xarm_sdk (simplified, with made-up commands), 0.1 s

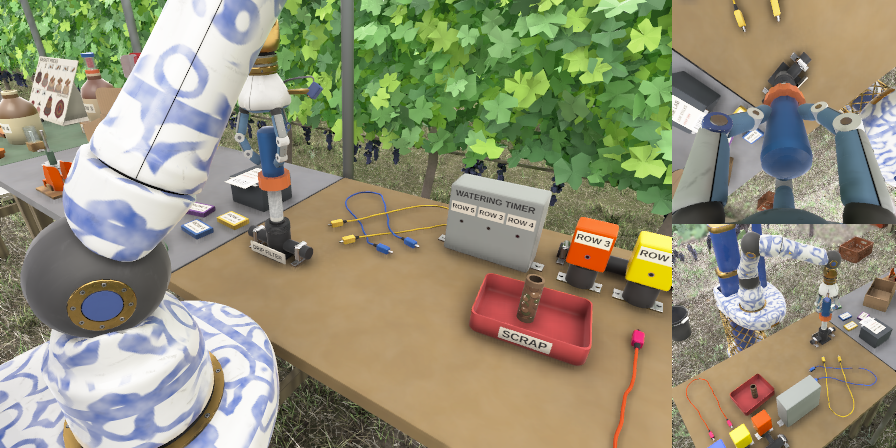R 461 186 214, 1 -1 -100, -98 -19 -1, 34, tips 0 -24 146, 22 13 147, -22 13 147. Base. Camera -49 -339 462, 70 52 -48, 59 -81 -2
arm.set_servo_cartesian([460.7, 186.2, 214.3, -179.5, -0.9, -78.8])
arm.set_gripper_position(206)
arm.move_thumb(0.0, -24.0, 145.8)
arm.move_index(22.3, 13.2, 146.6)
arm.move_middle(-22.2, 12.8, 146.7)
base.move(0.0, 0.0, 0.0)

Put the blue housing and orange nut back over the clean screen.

arm.set_servo_cartesian([461.6, 186.3, 198.0, -180.0, -1.4, -78.7])
arm.set_gripper_position(118)
arm.move_thumb(0.0, 2.5, 131.3)
arm.move_index(-12.6, -4.8, 121.7)
arm.move_middle(12.9, -6.6, 122.7)
base.move(-0.1, 0.0, 0.0)
